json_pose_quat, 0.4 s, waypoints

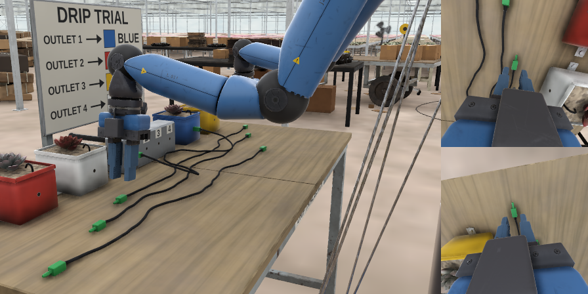R 562 -486 859, 1 -14 -99, -100 -4 0, 25. L 543 275 859, 0 14 -99, 100 2 0, 25. Base. Camera 11 992 1144, 39 -89 -25, -92 -40 1
{"right": {"position": [0.562, -0.486, 0.859], "rotation": [0.048, 0.719, -0.692, 0.053], "gripper": 0.025}, "left": {"position": [0.543, 0.275, 0.859], "rotation": [0.051, -0.697, -0.713, -0.051], "gripper": 0.025}, "base": [0.000, 0.000, 0.000]}

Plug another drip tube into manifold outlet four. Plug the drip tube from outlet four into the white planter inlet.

{"right": {"position": [0.562, -0.485, 0.815], "rotation": [0.053, 0.715, -0.695, 0.051]}, "left": {"position": [0.543, 0.274, 0.815], "rotation": [0.050, -0.699, -0.712, -0.048]}}
